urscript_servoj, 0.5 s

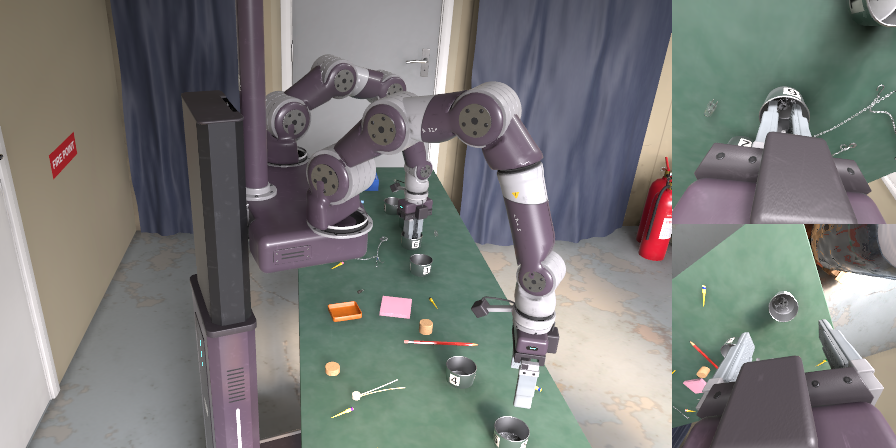R joints 55 43 19 97 1 20 -23, 290 -514 154, 1 -1 -100, -54 -84 0, 94. L joints 10 59 36 63 0 22 -93, 480 259 33, 0 0 -100, -99 -11 0, 20. Torso joints 838. Base. Camera -340 -1193 882, 33 83 -44, 93 -36 2
servoj([0.9602, 0.7561, 0.3304, 1.6933, 0.0126, 0.3511, -0.3964]) # right
rq_move(0) # right
servoj([0.1664, 1.0237, 0.6339, 1.1016, -0.0029, 0.3819, -1.6202]) # left
rq_move(202) # left
set_torso([0.838])
set_base([0.000, 0.000, 0.0000])

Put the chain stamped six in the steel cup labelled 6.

servoj([0.1569, 0.8671, 0.6736, 1.2276, -0.0060, 0.3724, -1.6513]) # left
